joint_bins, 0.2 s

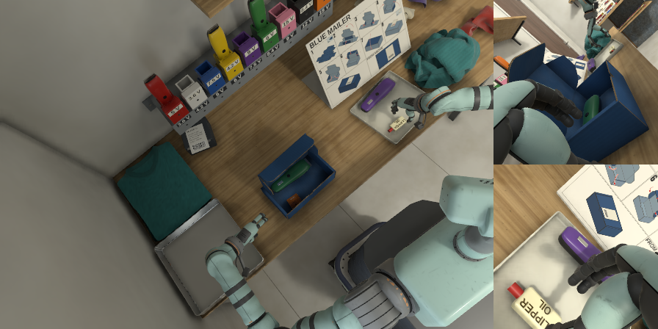R joints 31 76 -41 122 66 -71 72, 437 -298 77, -9 0 -100, 99 10 -9, 46, tips 13 10 105, 18 68 105, 4 69 105. L joints 7 55 9 94 142 -95 -44, 409 352 120, 13 -40 -91, -28 86 -42, 53, tips 13 -6 105, 18 -72 106, 4 -72 105. Torso joints 260. Base. Camera 146 317 1268, 38 -5 -92, -56 -81 -19

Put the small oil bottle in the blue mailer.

127 128 128 128 128 129 127 145 128 128 128 128 128 128 128 128 128 128 128 128 128 128 128 128 168 128 128 128 128 128 128 128 128 128 128 128 128 128
